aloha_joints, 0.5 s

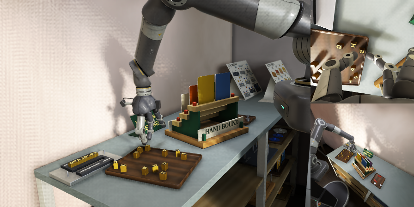R joints -16 62 -50 96 41 59 23, 608 -196 946, 0 -3 -100, -9 -99 3, 24, tips 0 -25 175, 30 125 157, 0 23 178, -30 123 159. Torso joints 901. Base. Camera 293 763 1297, 27 -94 -21, -96 -26 -5
[-0.279, 1.076, -0.865, 1.670, 0.716, 1.028, 0.396, 0.16, 0.000, -0.025, 0.175, 0.030, 0.125, 0.157, 0.000, 0.023, 0.178, -0.030, 0.123, 0.159, 0.901, 0.000, 0.000, 0.000]

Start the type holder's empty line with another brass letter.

[-0.272, 1.088, -0.857, 1.663, 0.724, 1.023, 0.398, 0.16, 0.000, -0.024, 0.175, 0.030, 0.124, 0.157, 0.000, 0.023, 0.177, -0.030, 0.125, 0.157, 0.901, 0.000, 0.000, 0.000]
